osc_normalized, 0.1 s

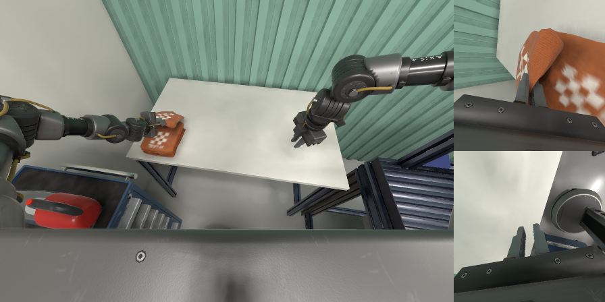R 484 -265 242, 9 7 -99, -96 -27 -11, 16. L 693 346 132, 78 -8 -62, -61 6 -79, 5. Base. Head 0 58. Camera 119 0 760, 53 0 -85, 0 -100 0

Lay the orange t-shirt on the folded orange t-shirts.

[0.000, 0.000, 0.000, 0.000, 0.000, 0.000, 0.70, -0.012, 0.000, -0.006, 0.000, 0.000, 0.000, 0.92, 0.000, 0.000, 0.000, 0.000, 0.000]
